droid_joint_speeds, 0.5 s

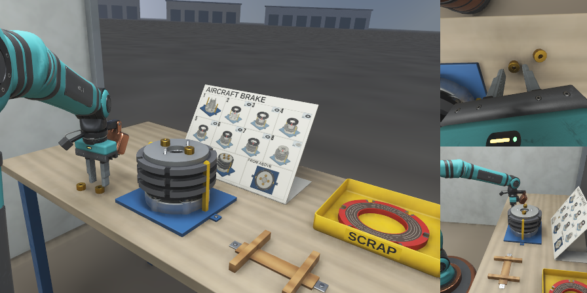R joints -16 3 109 0 68 29, 637 170 39, 0 0 -100, 22 98 -1, 37. Camera -147 -336 482, 92 18 -35, 21 -98 4

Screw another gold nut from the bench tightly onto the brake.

[0.00, 0.00, 0.02, 0.00, -0.02, 0.00, 0.67]
